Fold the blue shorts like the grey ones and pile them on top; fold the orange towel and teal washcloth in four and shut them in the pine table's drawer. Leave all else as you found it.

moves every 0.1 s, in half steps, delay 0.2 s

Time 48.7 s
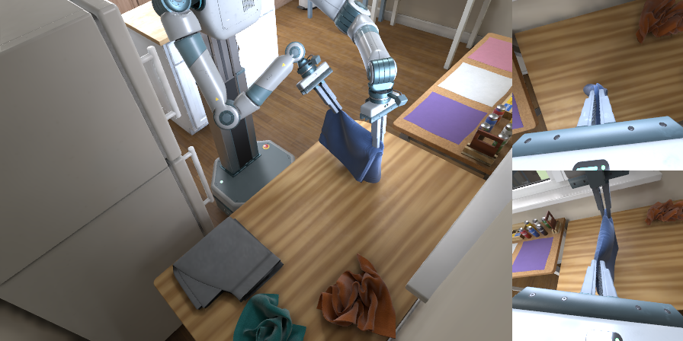C550 R556708491557569455420532448007e450704497 L581712447505598481418493443009e572647546

R548460534513518472500e535502548 L521450519495522509500
R546462533513518472500 L519452518495522509500
R545464530515518473500 L519456518495522509500
R545464530515518473500e533498543 L516456515495522509500
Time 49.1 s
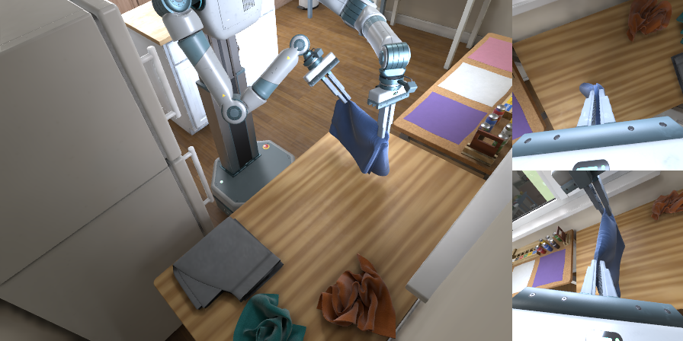C550 R563702495561564454421545458007e455704503 L585705449498598478413488453009e576644549

R547464531515518473500e534494531 L518458516495520509500
R547466531515518473500e532492531 L518462516495520509500
R547468531515518473500e532492531 L518464518495522509500
R543472530514516475500e528490523 L516468515495520509500
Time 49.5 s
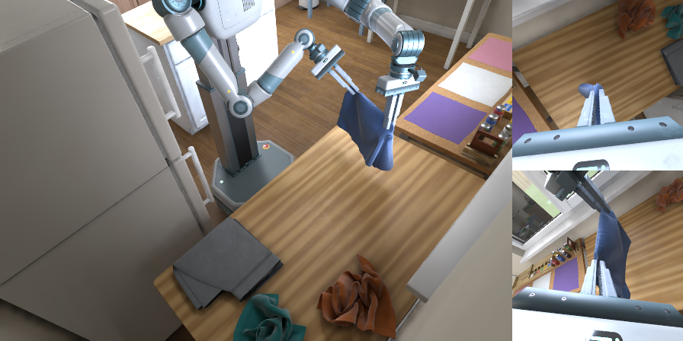C550 R573696501566558452426561472007e462704512 L589698452490596476408481465009e580641552

R534478525511514478500e524488510 L514474515496518507500
R523482520507510483500e519490500 L508480509498512506500
R511490512505506489500e512494495 L503486505
L498492501500504500500
